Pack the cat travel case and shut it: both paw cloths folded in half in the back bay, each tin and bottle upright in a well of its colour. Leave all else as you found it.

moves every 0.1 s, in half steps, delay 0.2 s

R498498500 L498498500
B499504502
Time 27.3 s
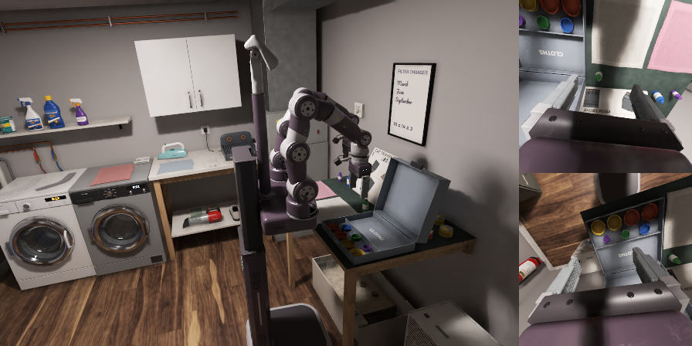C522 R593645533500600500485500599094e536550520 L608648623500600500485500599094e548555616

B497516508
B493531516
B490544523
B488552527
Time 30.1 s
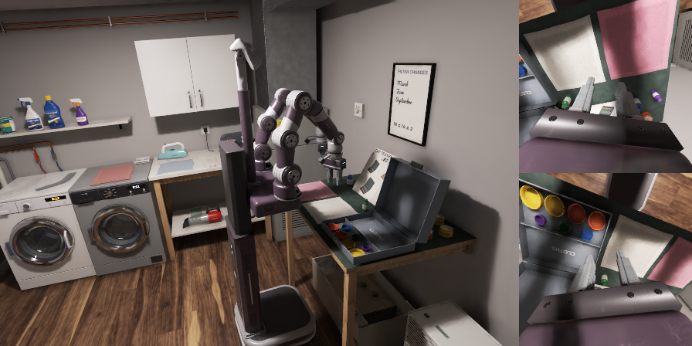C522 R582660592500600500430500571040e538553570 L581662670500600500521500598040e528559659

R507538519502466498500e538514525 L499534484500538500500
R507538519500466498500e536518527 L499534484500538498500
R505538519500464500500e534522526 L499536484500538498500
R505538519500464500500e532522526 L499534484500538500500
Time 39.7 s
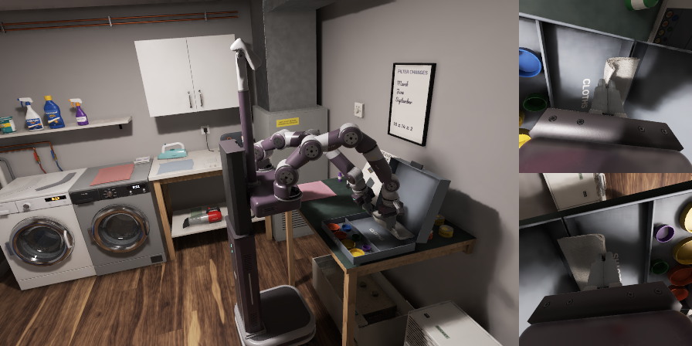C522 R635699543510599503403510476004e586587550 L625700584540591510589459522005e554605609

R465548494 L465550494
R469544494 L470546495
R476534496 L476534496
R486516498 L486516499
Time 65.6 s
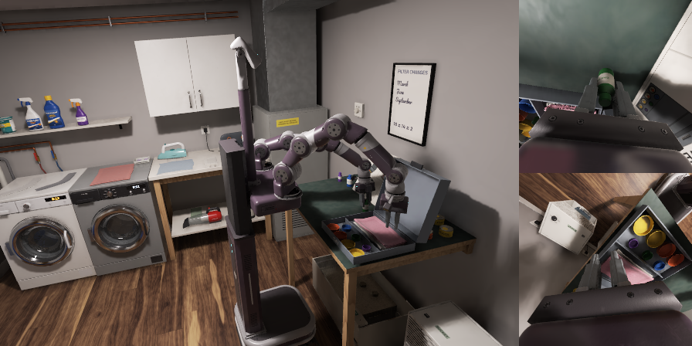C522 R619672507504600508411500545020e569573532 L632712623504599483597500524030e570619641

L491464494
L479452472
L465448445
L455450425
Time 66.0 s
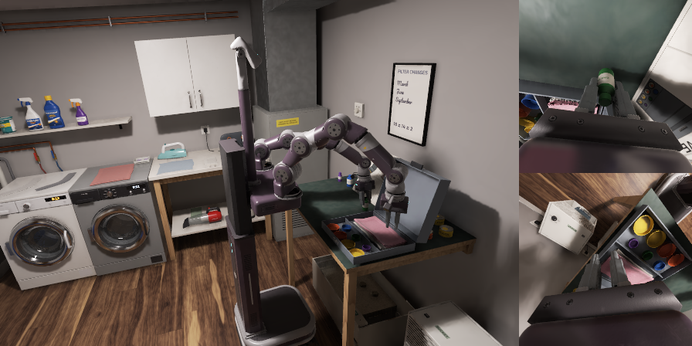C522 R619672507504600508411500545020e569573532 L631707622504598483597500524030e569616640

L450456416500500502500
L449464412
L449470410
L448482407498500502500
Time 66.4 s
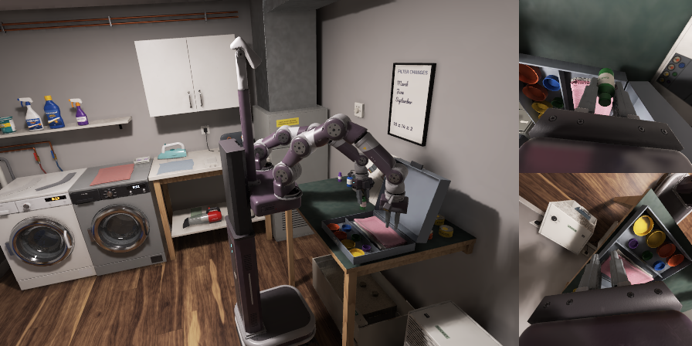C522 R619672506504600508411500545020e569573532 L624699608504599484597500524030e564604632

R498496502 L448490405497500504500
L448496405
L450500406
L450506406
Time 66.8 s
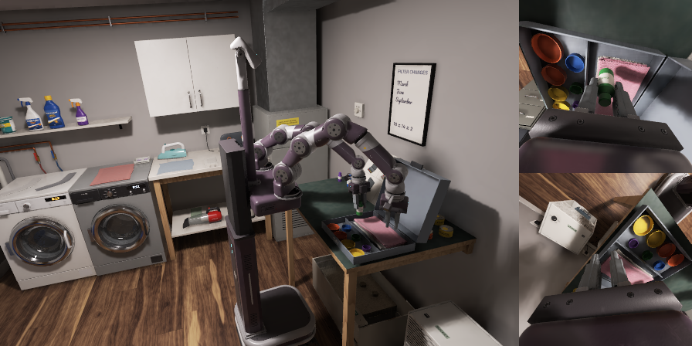C522 R619672506504600508411500545020e569573532 L612695585503599483597502524030e558599621

L452512406
L460518418498500498500
L473520436499500496500
L485516461
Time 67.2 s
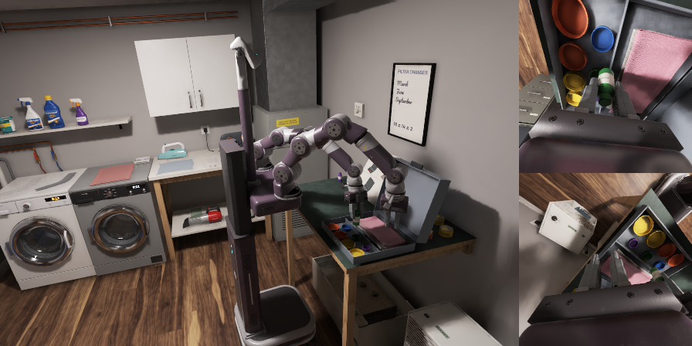C522 R619672506504600508411500545020e569573532 L603696567502599483597502524030e553601610

L491508482
L495500495
hold
hold
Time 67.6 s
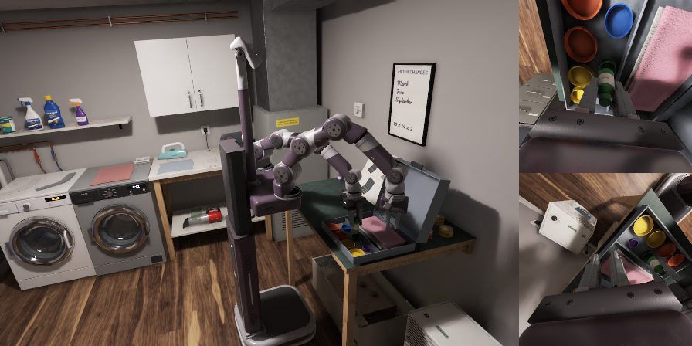C522 R619672506504600508411500545020e569573532 L599700557504598483597500524030e551606604

L498498502
hold
L500510502
L504528503
L504536503
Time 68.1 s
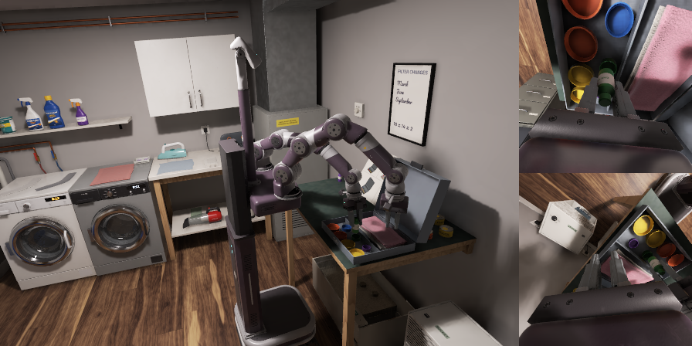C522 R619672506504600508411500545020e569573532 L599700557504598483597500524030e551606604

L502532502
L498528502
L498526502
L496516501
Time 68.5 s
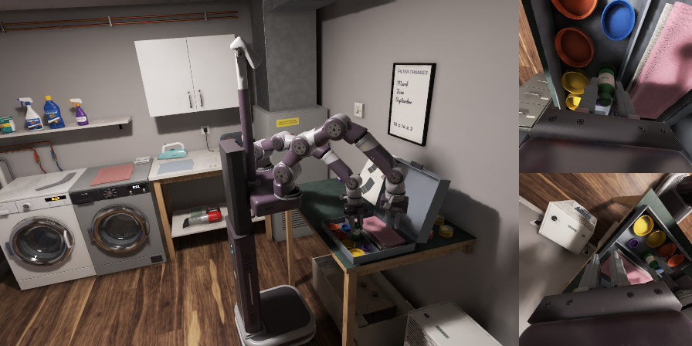C522 R619672506504600508411500545020e569573532 L600708557504598483597500524030e552612603

L498506502
hold
hold
L496502501500500500522
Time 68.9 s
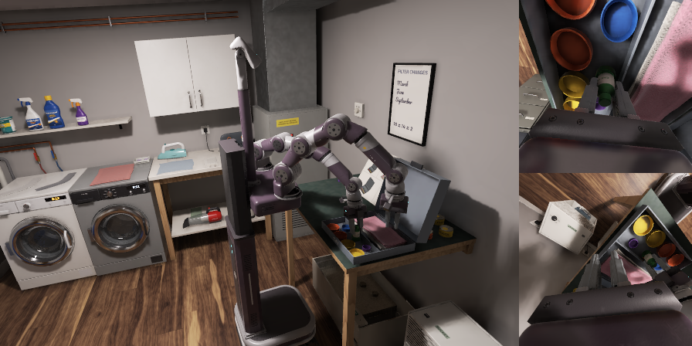C522 R619672507504600508411500545020e569573532 L600711557504598483597500524030e552615603

hold
hold
hold
L498488502
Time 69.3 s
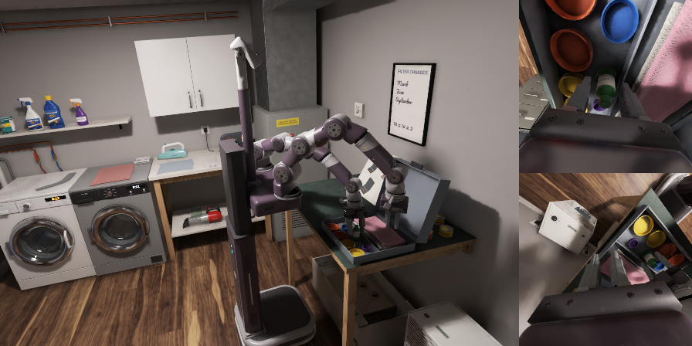C522 R619672506504600508411500545020e569573532 L600711557504598483597500524052e552615603

L497464506
L496444520500496500500
L498446557500486500500
L498458591500476500500
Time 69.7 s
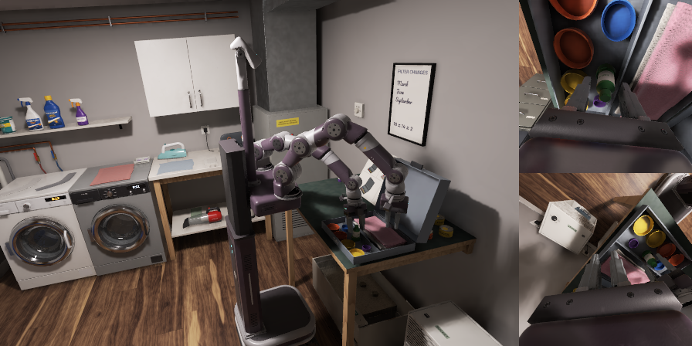C522 R619672506504600508411500545020e569573532 L600708557504598483597500524052e552612603

L497468607500472500500
L498474611500470500500
L498478613500470500500
L500480614500470500500
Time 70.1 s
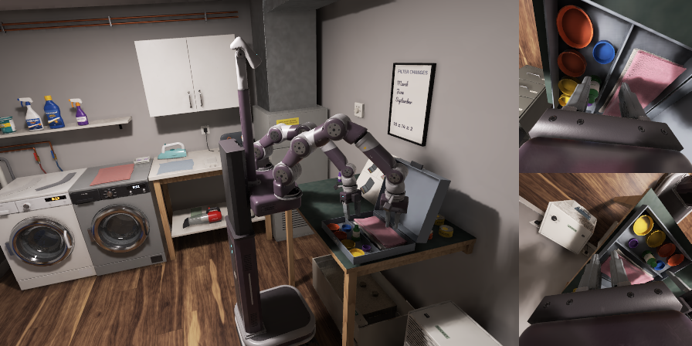C522 R619672507504600508411500545020e569573532 L600698576508598483591500541052e551597612

L500482614500470500500
L502484614500470500500
L504486614500470500500
L506488615500468498500
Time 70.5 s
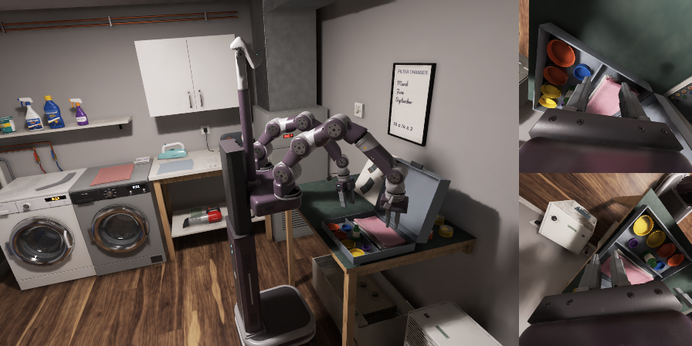C522 R619672506504600508411500545020e569573532 L601694600512598484580500560052e550586626

L506490615500468498500
L508494615500468498500
L512498616500468498500
L512500616502468498500
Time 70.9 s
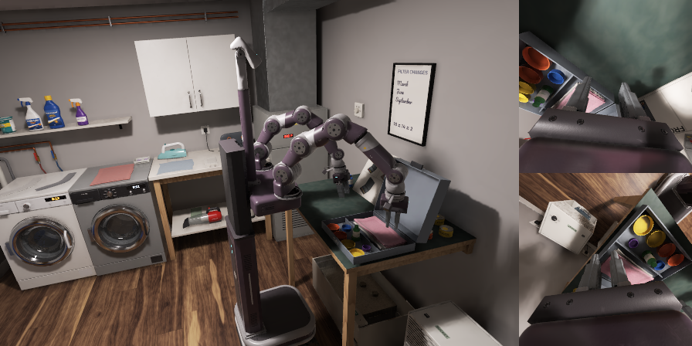C522 R619672507504600508411500545020e569573532 L602692621516598486566500575052e549581639

L514500616502470498500
L514502616501470496500
L514504616501470496500
L514504614501472496500
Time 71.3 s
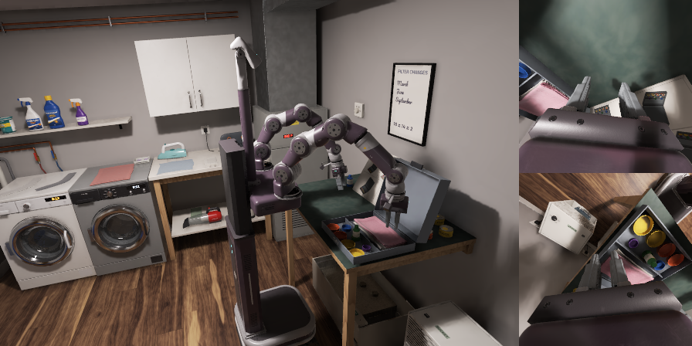C522 R619672506504600508411500545020e569573532 L605692648520597490546500589052e550580651

L516504617503474496500
L516504617503474496500
L516506615501474496500
L516506615501474496500
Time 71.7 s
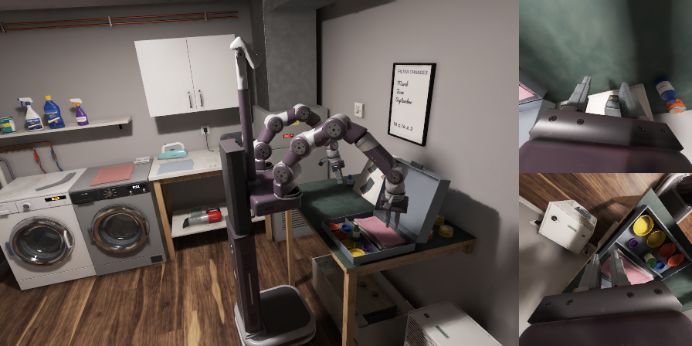C522 R619672506504600508411500545020e569573532 L609693672524597495527499596052e551582663

L516506617501476494500
L516506617501476494500
L516508615501476496500
L518510615501476496500
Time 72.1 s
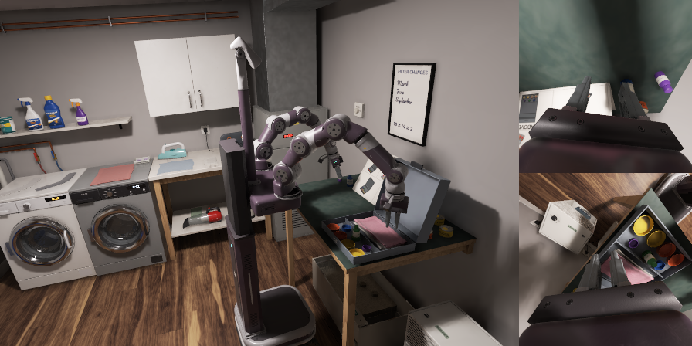C522 R619672506504600508411500545020e569573532 L612694693527596498511499599052e552587675

L520512615501474494500
L521514609501472494500
L520518591501472494500
L516518568501474494500
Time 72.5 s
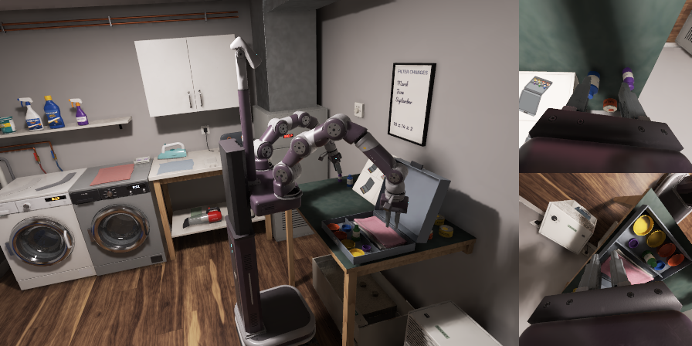C522 R619672507504600508411500545020e569573532 L617697719531595504491499600052e553596687

L511510539501484494500
L503504517501492496500
hold
hold
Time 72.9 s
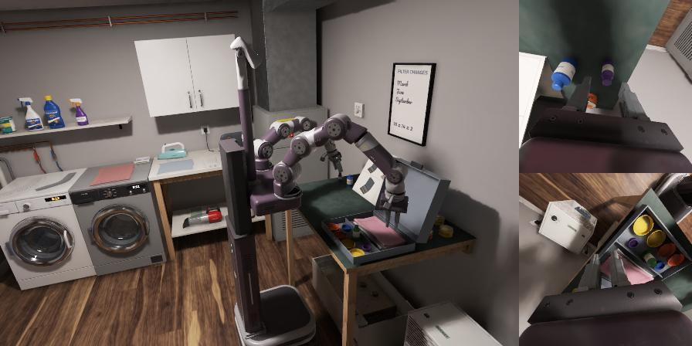C522 R619672507504600508411500545020e569573532 L620700731533594508477500597052e554605694

hold
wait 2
L500498500
hold
hold
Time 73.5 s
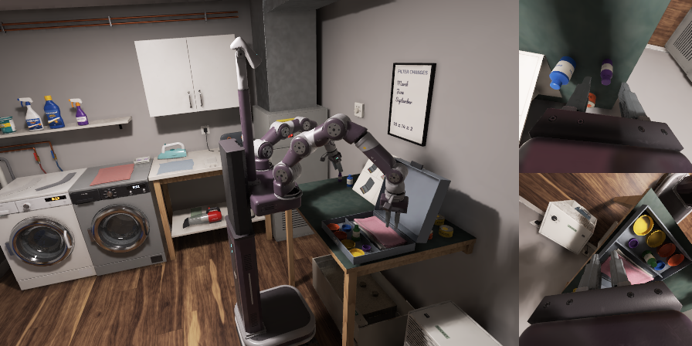C522 R619672507504600508411500545020e569573532 L620700732533594508476500597052e554605694

L504520503
L509538506
L509546506
L507544505
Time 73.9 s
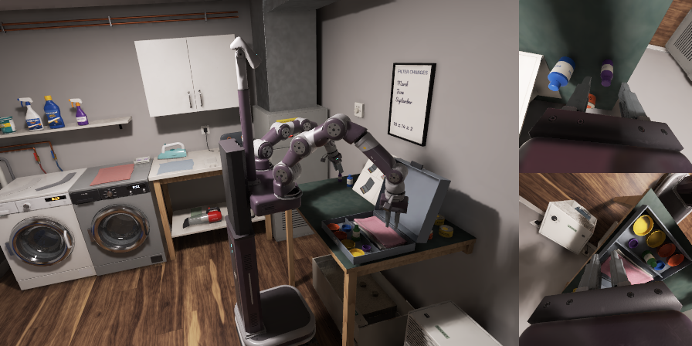C522 R619672506504600508411500545020e569573532 L621703732533594508476500597052e555607694

L506536503
L504528501
L500516500
hold
